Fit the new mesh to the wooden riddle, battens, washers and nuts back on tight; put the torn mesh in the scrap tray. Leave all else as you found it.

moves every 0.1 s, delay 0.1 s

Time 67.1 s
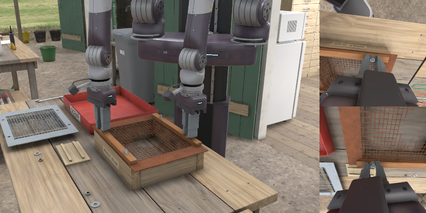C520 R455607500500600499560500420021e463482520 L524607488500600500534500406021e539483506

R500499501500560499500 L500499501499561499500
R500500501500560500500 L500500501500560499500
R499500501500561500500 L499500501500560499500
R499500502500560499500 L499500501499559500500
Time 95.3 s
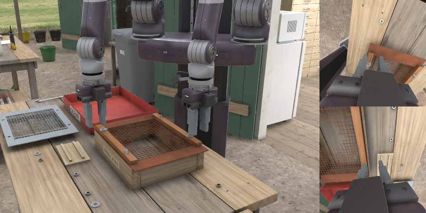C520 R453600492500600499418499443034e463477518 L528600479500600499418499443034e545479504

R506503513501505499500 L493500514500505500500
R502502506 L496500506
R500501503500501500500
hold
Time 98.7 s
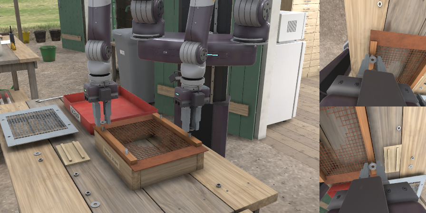C520 R455600498499600500413499450023e464475519 L525599486500600500407500464023e542477507

R494496460500500499500 L504496461500538499500
R492506452 L505506453499544499500
R492511447 L505512448499549500500
R492512447 L506513448499549500500
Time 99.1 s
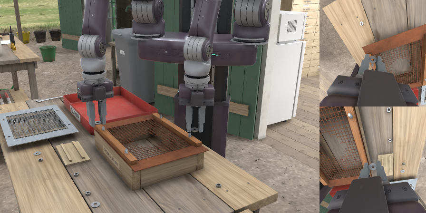C520 R453599480500600501413501450023e465482513 L526599469500600501402500521023e546482498

R493516453 L506516454498546499500
R495521460 L505522461498542499500
R496531470 L503531471498536500500
R497539481 L502539481499530500500
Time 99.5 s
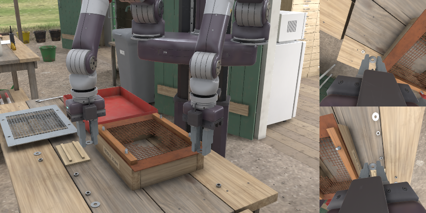C520 R451605463500600501413501450023e465494507 L529605452500600501429499571023e548492490

R498544491 L500544492499522500500
R499546498 L499546499499517500500
R499537502 L499537502498511500500
R499527503 L500527502499507500500
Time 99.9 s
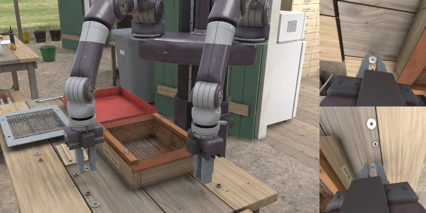C520 R450623457500600501413501450023e464513503 L529623446500600501458499591023e547509485

R499515503 L500515503499504500500
R500508502499500500511 L499507502499502500511
hold
R500500502500500500500
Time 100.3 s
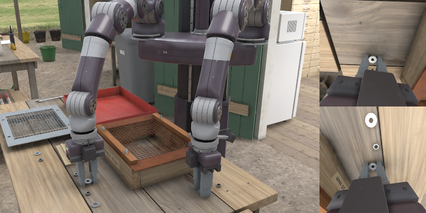C520 R450631457500600500413500451034e464521503 L529630446500600500465500594034e547516484

hold
hold
hold
R499494502500500500497 L500494502500501500500
R499485502500500500497 L500486502500503500500
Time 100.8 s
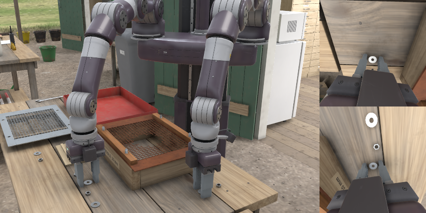C520 R450631457500600500413500450034e464521503 L529630446500600500465500594034e547516484

R499472502 L499473502500506500497
R500462502 L499461502500510500497
R501452503 L499452504500513500500
R501450506 L499450508500516500500
